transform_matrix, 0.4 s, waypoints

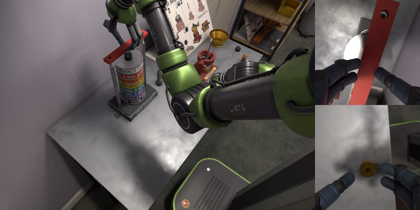R 297 -145 45, 0 0 -100, -100 7 0, 37, tips 0 -28 145, 12 27 146, -12 27 146. L 593 51 326, -4 0 -100, 98 18 -4, 21, tips 0 19 145, 12 -17 146, -12 -21 146. Base. Camera 170 432 785, 34 -45 -82, -78 -62 2
right matrix: -0.070 -0.998 -0.002 0.297 -0.998 0.070 -0.001 -0.145 0.001 0.002 -1.000 0.045; gripper: 0.037; thumb: 0.000 -0.028 0.145; index: 0.012 0.027 0.146; middle: -0.012 0.027 0.146
left matrix: -0.180 0.983 -0.036 0.593 0.984 0.180 -0.003 0.051 0.003 -0.036 -0.999 0.326; gripper: 0.021; thumb: 0.000 0.019 0.145; index: 0.012 -0.017 0.146; middle: -0.012 -0.021 0.146
base: 0.000 0.000 0.000

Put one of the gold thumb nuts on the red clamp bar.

right matrix: -0.070 -0.998 -0.001 0.297 -0.998 0.070 0.000 -0.145 0.000 0.001 -1.000 0.022; thumb: 0.000 -0.027 0.145; index: 0.012 0.026 0.146
left matrix: -0.168 0.985 -0.037 0.593 0.986 0.168 -0.003 0.051 0.003 -0.037 -0.999 0.317; gripper: 0.006; thumb: 0.000 0.002 0.138; index: 0.012 -0.003 0.140; middle: -0.012 -0.006 0.140
